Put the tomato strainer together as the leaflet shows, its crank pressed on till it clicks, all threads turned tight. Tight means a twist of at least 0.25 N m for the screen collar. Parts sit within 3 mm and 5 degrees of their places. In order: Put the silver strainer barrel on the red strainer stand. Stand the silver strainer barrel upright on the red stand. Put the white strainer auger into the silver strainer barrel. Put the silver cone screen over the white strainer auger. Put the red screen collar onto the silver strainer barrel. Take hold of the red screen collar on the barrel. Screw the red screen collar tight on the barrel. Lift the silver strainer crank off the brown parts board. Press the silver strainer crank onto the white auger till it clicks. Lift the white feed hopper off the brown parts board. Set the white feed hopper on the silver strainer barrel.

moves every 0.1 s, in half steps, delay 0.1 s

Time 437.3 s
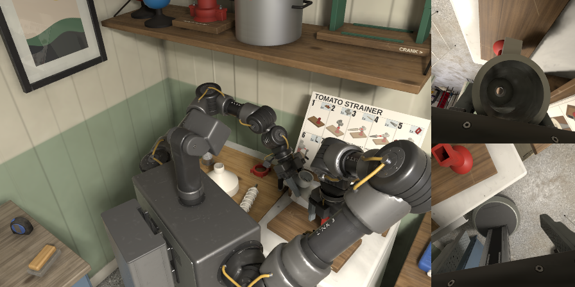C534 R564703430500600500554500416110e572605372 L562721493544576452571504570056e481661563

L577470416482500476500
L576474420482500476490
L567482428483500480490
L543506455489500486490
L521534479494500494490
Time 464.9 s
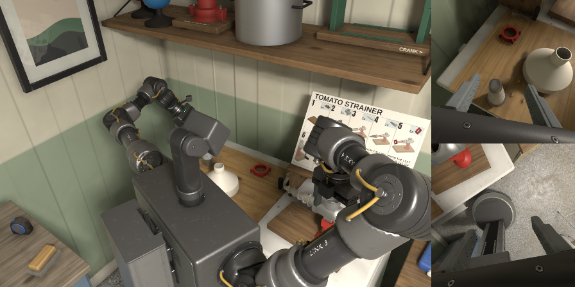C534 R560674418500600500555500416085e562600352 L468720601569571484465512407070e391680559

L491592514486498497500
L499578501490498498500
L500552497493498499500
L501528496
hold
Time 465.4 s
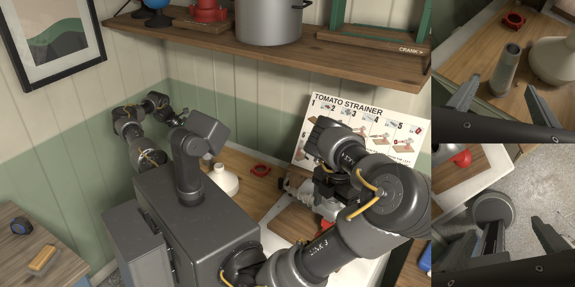C534 R560674418500600500555500416085e562600352 L463741606572565475467500406070e396679562

L501500499500500500500
hold
hold
hold
L500500500
L510508499
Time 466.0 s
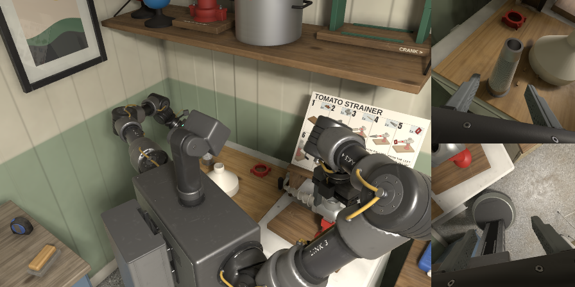C534 R560674418500600500555500416085e562600352 L463742606572564475467500406070e396679562

L524520493
L534530489
L538534488
L537532486501500499500
L533528488
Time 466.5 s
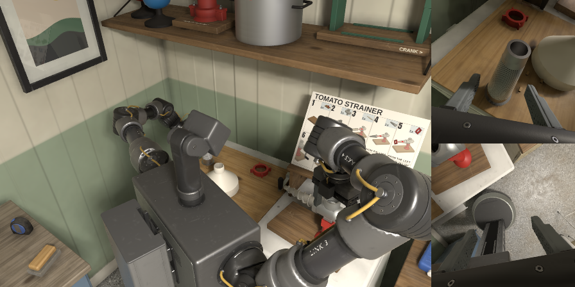C534 R560674418500600500555500416085e562600352 L468747605572564474467500406070e397680562

L521520490
L510508496
hold
hold
L500500500500500500460
L500500500500500500460
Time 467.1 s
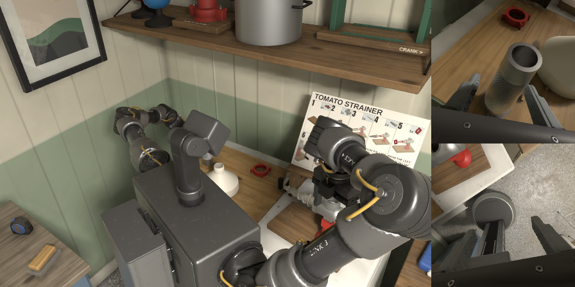C534 R560674418500600500555500416085e562600352 L474752602572564475467500406070e397680563

L500500500500500500460
L500498500500500500460
L500498500500500500460
L501498499500500500490
L501500499500500500490
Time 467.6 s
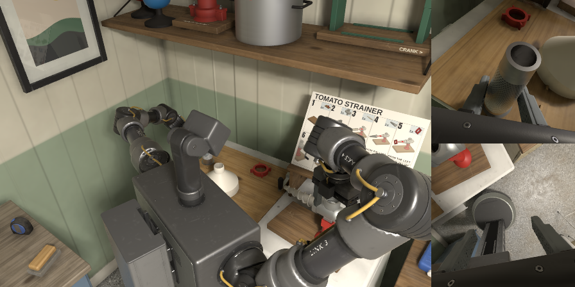C534 R560674418500600500555500416085e562600352 L474752603572564475467500406043e397680563

L500500500500500500490
hold
hold
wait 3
L503478497499498501500
L507458496494496503500
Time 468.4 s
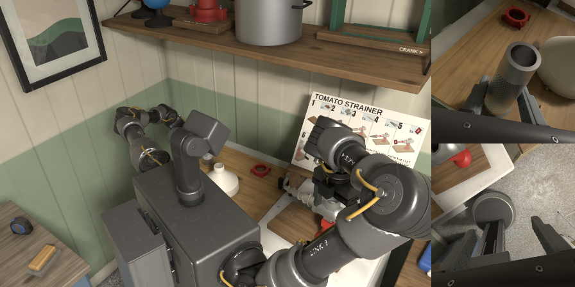C534 R560674418500600500555500416085e562600352 L474752602572564475467500406043e398680563

L518458487487490507500
L528468478479484510500
L536476473473480512500
L538480473472480514500
L541484473472480514500
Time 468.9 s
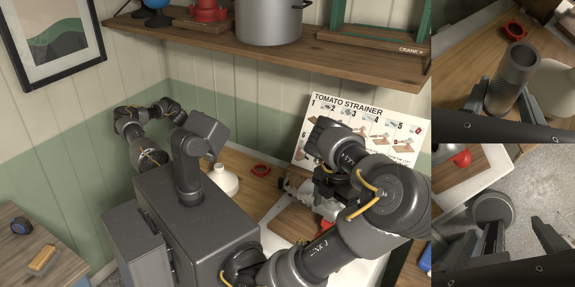C534 R560674418500600500555500416085e562600352 L480743599571566473478485404043e397679563

L540484472472478514500
L540482472473476515500
L538482471474478514500
L538482471474478514500
L538484473473478515500
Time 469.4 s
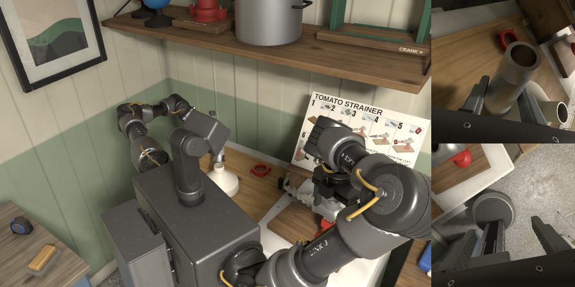C534 R560674418500600500555500416085e562600352 L491739591567568470503457410043e400677564

L538482473473476515500
L540482472473476515500
L540482472473476515500
L540484472473476515500
L540484472474476517500
